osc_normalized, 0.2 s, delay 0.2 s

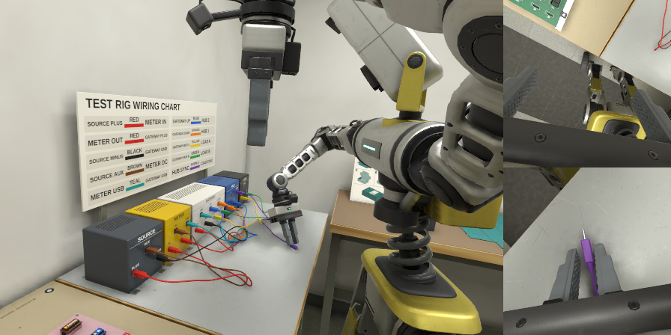R 224 -287 22, -31 39 -87, 78 62 0, 18. L 344 242 423, 0 0 -100, 0 -100 0, 110. Base. Camera 329 635 453, 5 -98 -20, -100 -7 6

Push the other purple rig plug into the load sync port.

[-0.002, 0.002, -0.004, 0.000, 0.000, 0.000, 0.67, 0.000, 0.000, 0.000, 0.000, 0.000, 0.000, -1.00, 0.000, 0.000, 0.000]
